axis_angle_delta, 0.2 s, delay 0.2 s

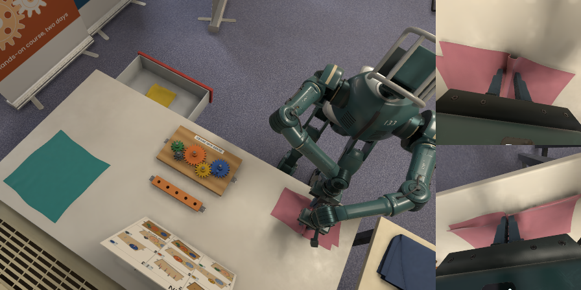R 459 -11 816, 27 -2 -96, 1 100 -2, 4. L 555 -10 817, -2 -1 -100, 0 -100 1, 25. Base. Camera 934 -277 1955, -40 -17 -90, -51 86 6

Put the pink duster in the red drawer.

right position: 0.0 -0.1 -0.2; rotation: -0.36 0.89 -0.28 0.2; gripper: 0.5
left position: 1.2 0.1 0.6; rotation: -0.21 0.98 0.01 1.6; gripper: 3.1
base: 0.0 0.0 0.0
